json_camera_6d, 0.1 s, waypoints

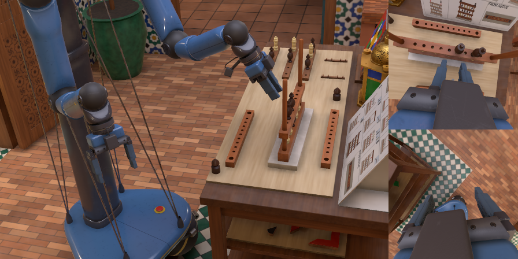R -217 116 1524, 24 92 32, -84 36 -41, 94. L 250 -115 1673, 58 76 30, -32 55 -77, 30. Base. Camera 1890, -8 -83 -55
{"right": {"position": [-0.217, 0.116, 1.524], "rotation": [0.491, 0.169, -0.855, -0.837, 0.362, -0.410], "gripper": 0.094}, "left": {"position": [0.250, -0.115, 1.673], "rotation": [0.750, -0.348, -0.563, -0.324, 0.548, -0.771], "gripper": 0.030}, "base": [0.000, 0.000, 0.000]}

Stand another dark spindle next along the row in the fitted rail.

{"right": {"position": [-0.217, 0.115, 1.524], "rotation": [0.502, 0.169, -0.848, -0.831, 0.365, -0.419], "gripper": 0.094}, "left": {"position": [0.251, -0.141, 1.710], "rotation": [0.747, -0.355, -0.562, -0.323, 0.546, -0.773], "gripper": 0.039}, "base": [0.000, 0.000, 0.000]}
